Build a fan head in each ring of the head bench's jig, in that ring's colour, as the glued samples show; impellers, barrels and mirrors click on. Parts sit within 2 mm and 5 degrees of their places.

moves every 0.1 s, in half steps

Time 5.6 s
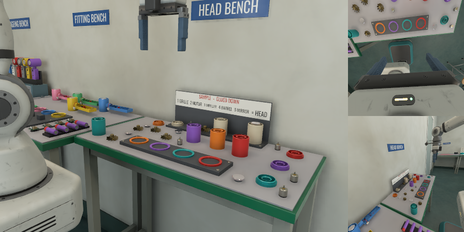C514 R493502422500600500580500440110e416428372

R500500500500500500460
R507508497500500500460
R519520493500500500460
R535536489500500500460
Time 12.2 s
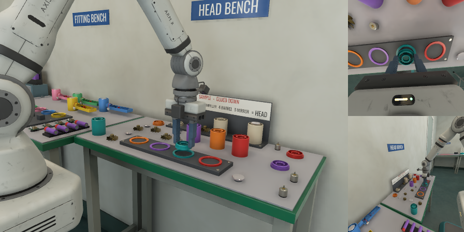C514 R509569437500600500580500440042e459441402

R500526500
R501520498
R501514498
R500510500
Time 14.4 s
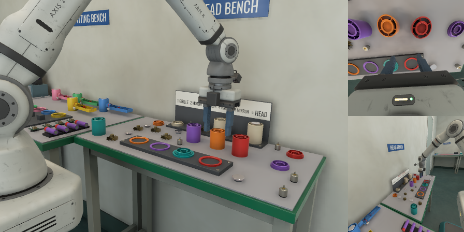C514 R536560440500600501580500440058e470447403

R608500512501500498500
R610502510
R607500511
R607502511501500498500
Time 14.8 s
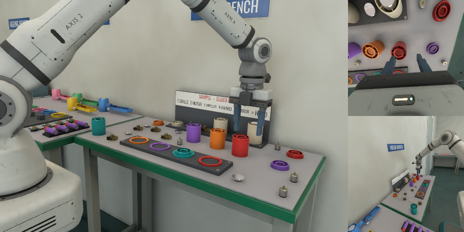C514 R559560442501600501580500440058e484459405

R607504511
R607508511504500498500
R607514511
R600524511
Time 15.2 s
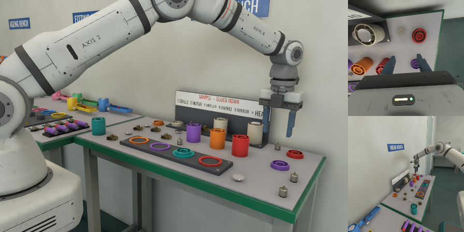C514 R581562444501600503580501440058e499478408

R591536510
R565540506
R536540504
R512526503
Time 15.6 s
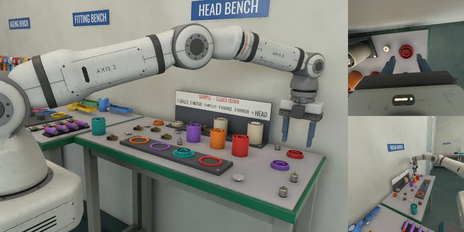C514 R595569445501600503580501440058e509502409

R503516502
hold
hold
R500498500
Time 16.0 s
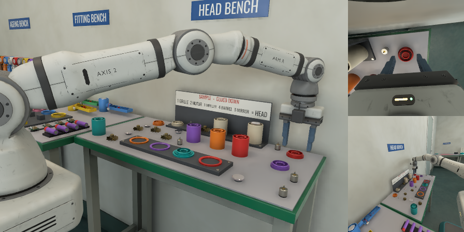C514 R596572445502600503580500440058e509503410

hold
hold
R498508499
R497518498
R497522498
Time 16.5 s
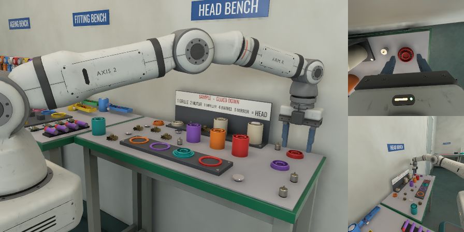C514 R595574445502600503580500440058e509503410

R500516500
R500512500
R500508500500500500460
R500504500500500500460
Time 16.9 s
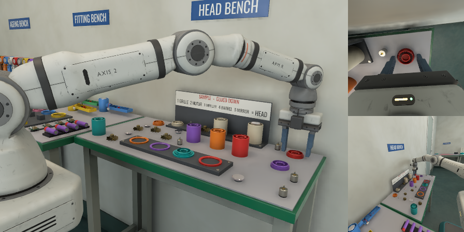C514 R595577445502600503580500440058e509504410

R501502503500500500460
R499500502500500500460
R500500500500500500460
R500500500500500500490
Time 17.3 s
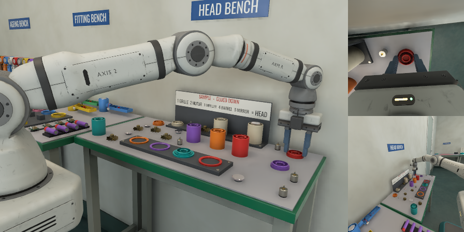C514 R595577445502600503580500440043e509504410

R500498500500500500490
R498486499500500500490
R497470498
R483450494
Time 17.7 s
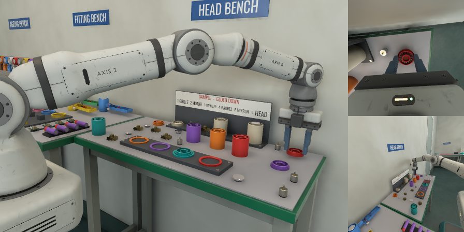C514 R595575445502600503580500440042e509502410

R467436489
R441436482
R420450473
R406466469
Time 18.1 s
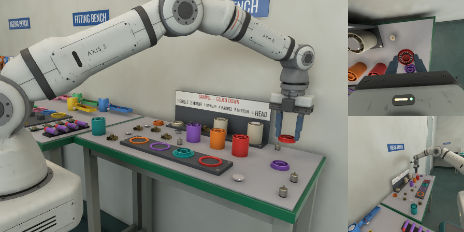C514 R584563442502600503580500440042e500479406

R400480468
R398490466
R398496466
R400498468
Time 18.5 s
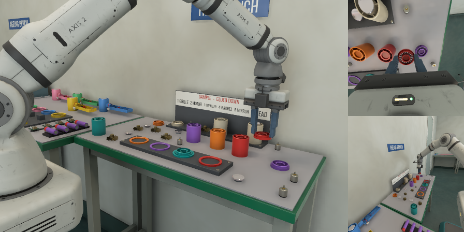C514 R563560435503600503580500440042e486459402

R400502468
R400504468
R401508466
R403516467
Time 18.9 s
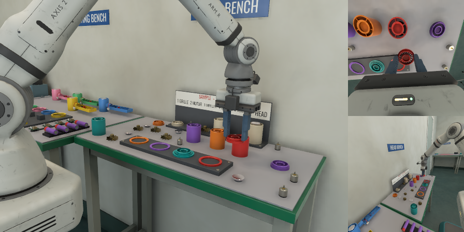C514 R545560429502600503580500440042e473447397

R408524470
R435530480
R464532489
R489526495
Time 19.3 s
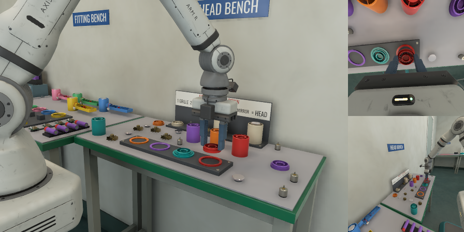C514 R528566424502600503580500440042e467443395

R497514498
hold
hold
R502500501
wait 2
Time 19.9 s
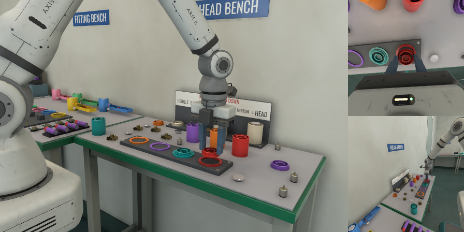C514 R528569424502600503580500440042e468443396

hold
R500510500
R500522500
R500526500
R500520500
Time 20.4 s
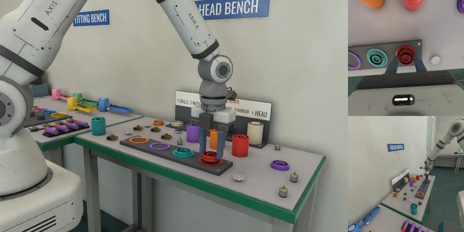C514 R528572424502600503580500440042e470445397

R500512500
R500508500
R500506500
R500508500500500500516
